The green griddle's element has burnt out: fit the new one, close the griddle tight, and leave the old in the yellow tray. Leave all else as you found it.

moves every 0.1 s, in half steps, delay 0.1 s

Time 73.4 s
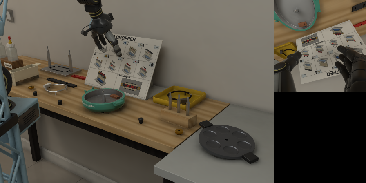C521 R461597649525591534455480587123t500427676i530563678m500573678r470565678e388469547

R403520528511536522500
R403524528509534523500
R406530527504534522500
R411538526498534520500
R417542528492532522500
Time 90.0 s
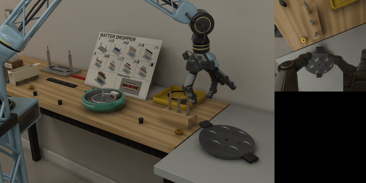C521 R559625544504600502588496547050t500462676i530625656m500535678r470625657e454501542

R506550495
R500526500
R497510501
hold
hold
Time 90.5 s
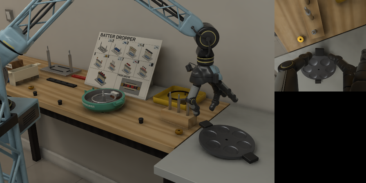C521 R559633544503600502588496548050t500462676i530625657m500535678r470625657e457505542

hold
hold
R501518498
R502536497
R501550496
R499548497500498500500
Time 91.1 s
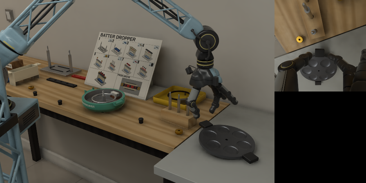C521 R560638543503600502588496548050t500462676i530625657m500535678r470625657e460508542

R500538500
R500528500
R500514500
hold
hold
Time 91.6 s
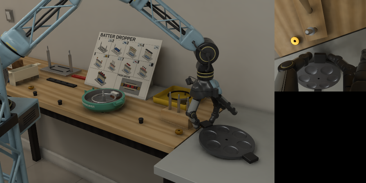C521 R560646543503600502587497549050t500462676i530625657m500535678r470625657e463511542

R500500500
Rt500502500m500499500
Rt500506500m500495500
R500500500500502500500t500509500m500492500
Rt500511500m500490501
R500500500500500500500t500507500m500489500
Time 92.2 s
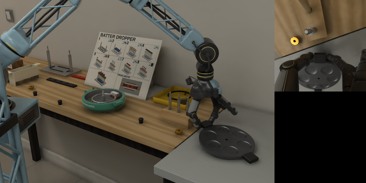C521 R560646543503600502588496548037t500469676i530625657m500529678r470625657e463511542

Rt500506498i500497502m500490497r500498501
Rt500516493i500493506m500475489r500495504
Rt500526489i500493506m500462481r500493506
R498496499t500527489i500492506m500462482r500492506
R499484497t500528489i500492506m500460481r500492506
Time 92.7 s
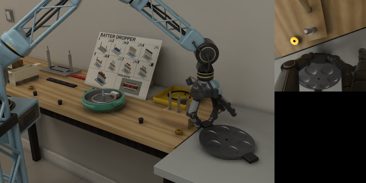C521 R560646543503600502587497548033t500471675i530617663m500527678r470618663e463511542

R501470496i500492506r500492506
R504456491i500492505r500492505
R506444487i500492505r500492505
R512428479i500492505r500492505
R516414470i500492505r500492505
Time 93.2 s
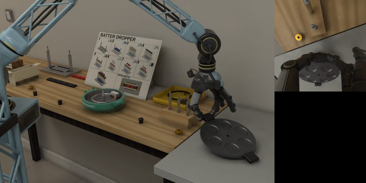C521 R561636541503600502587496548033t500471675i530606670m500527678r470606670e460507541

R521406459i500492504r500492504
R528406449
R533408438r500496502
R535414432i500497501r500497501
R539424425
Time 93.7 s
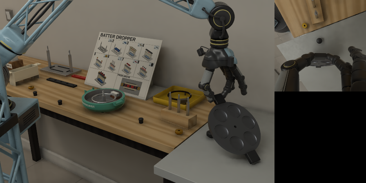C521 R569609525503600502587496548033t500471675i530596675m500527678r470597676e458504533

R543432420
R546440415
R546448415
R542456422
R537460433
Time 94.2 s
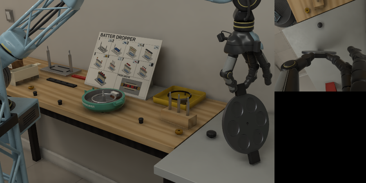C521 R582594503503600502588497548033t500471675i530595676m500527678r470595676e466513521

R523448455
R511430476
R502412489
R498408496
R488424511500498500500
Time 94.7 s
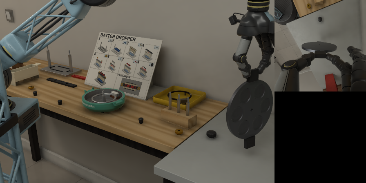C521 R586575496503600502588496548032t500471675i530595676m500527678r470595676e470518516

R472444527
R452466545500496500500
R440484556500496500500
R429494565500496500500
R421494572500494500500
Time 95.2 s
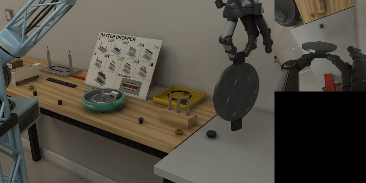C521 R573569508503600502586496551033t500471675i530595676m500528678r470595676e456501523

R415492577499494502500
R415494577499494502500
R416496576500494500500
R416494576500494500500
R416492576499494502500
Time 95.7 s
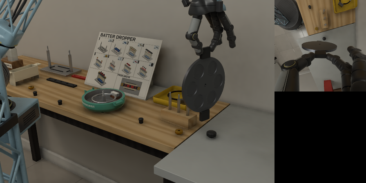C521 R552569527504600502583496555033t500471675i530595676m500528678r470595676e437486530

R416494576499494502500
R416496576502494501500
R415494577502494501500
R415494577501494503500
R418496577499494502500
